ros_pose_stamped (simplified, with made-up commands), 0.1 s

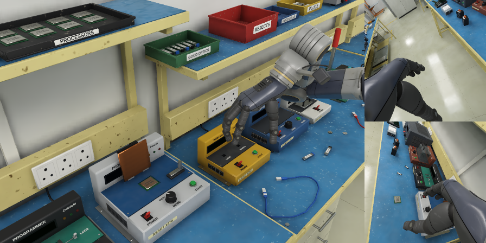R 405 -411 360, 12 6 -99, 85 -52 8, 76, tips 35 7 125, 22 95 127, 4 103 125, -12 103 122, -28 102 103. L 473 -9 387, -2 -18 -98, -100 -6 3, 96, tips 15 12 123, 21 -106 124, 4 -106 125, -13 -107 122, -28 -104 102. Camera 979 -38 836, -57 -61 -54, -72 69 -2
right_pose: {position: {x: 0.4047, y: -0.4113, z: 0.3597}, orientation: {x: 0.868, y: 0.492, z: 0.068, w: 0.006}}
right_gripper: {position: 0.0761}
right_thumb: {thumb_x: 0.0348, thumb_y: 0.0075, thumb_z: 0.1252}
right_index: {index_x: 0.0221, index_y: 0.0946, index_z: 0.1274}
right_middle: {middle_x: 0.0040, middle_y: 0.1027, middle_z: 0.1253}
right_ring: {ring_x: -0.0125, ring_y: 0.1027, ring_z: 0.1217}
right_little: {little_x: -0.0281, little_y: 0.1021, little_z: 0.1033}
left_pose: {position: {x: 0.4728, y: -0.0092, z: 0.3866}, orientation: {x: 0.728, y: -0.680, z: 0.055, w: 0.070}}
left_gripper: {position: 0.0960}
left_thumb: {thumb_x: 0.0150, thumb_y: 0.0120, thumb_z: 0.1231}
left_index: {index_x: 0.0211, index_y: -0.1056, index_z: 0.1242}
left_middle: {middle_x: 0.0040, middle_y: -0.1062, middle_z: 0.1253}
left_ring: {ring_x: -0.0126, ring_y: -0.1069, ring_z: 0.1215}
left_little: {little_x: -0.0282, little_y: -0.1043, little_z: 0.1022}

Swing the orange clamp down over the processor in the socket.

right_pose: {position: {x: 0.4048, y: -0.4112, z: 0.3598}, orientation: {x: 0.868, y: 0.492, z: 0.068, w: 0.007}}
right_gripper: {position: 0.0331}
right_thumb: {thumb_x: 0.0397, thumb_y: 0.0485, thumb_z: 0.1172}
right_index: {index_x: 0.0231, index_y: 0.0766, index_z: 0.1294}
right_middle: {middle_x: 0.0039, middle_y: 0.1023, middle_z: 0.1253}
right_ring: {ring_x: -0.0126, ring_y: 0.1027, ring_z: 0.1216}
right_little: {little_x: -0.0280, little_y: 0.1010, little_z: 0.1037}
left_pose: {position: {x: 0.4728, y: -0.0091, z: 0.3866}, orientation: {x: 0.728, y: -0.680, z: 0.055, w: 0.070}}
